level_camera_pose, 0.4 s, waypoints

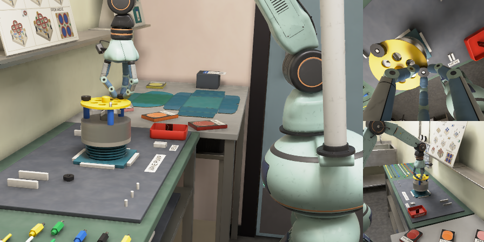R -159 276 1392, -1 100 0, 94 0 33, 20, tips 0 -18 147, 16 9 146, -15 9 146. Base. Camera 465, 1 24 97, 100 -3 0
R460569598499600500594500533020t500500500i500500500m500500500 B500500500

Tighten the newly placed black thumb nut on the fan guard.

R460569598499600500597501523005t500505498i494495498m504496498
